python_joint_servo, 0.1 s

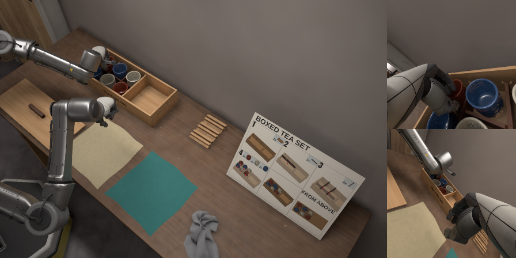R joints 38 72 -10 117 85 -83 9, 600 -370 222, 0 0 -100, 82 58 0, 21, tips 16 32 134, 25 69 135, 7 69 135, -11 43 71. L joints 94 7 -103 50 66 -89 120, 814 13 81, 12 17 -98, -58 -79 -21, 24, tips 15 -29 135, 26 -69 135, 7 -69 135, -11 -44 71. Torso joints 632. Base. Camera 342 -1182 1300, 36 43 -83, 75 -66 -2
right.servo_j([0.664, 1.249, -0.175, 2.036, 1.482, -1.442, 0.162])
right.gripper.move(0.021)
right.move_thumb(0.016, 0.032, 0.134)
right.move_index(0.025, 0.069, 0.135)
right.move_middle(0.007, 0.069, 0.135)
right.move_ring(-0.011, 0.043, 0.071)
left.servo_j([1.642, 0.129, -1.795, 0.873, 1.150, -1.558, 2.087])
left.gripper.move(0.024)
left.move_thumb(0.015, -0.029, 0.135)
left.move_index(0.026, -0.069, 0.135)
left.move_middle(0.007, -0.069, 0.135)
left.move_ring(-0.011, -0.044, 0.071)
torso.move(0.632)
base.move(0.000, 0.000, 0.000)

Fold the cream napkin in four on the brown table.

left.servo_j([1.669, 0.148, -1.772, 0.895, 1.156, -1.585, 2.072])
left.gripper.move(0.022)
left.move_thumb(0.015, -0.032, 0.135)
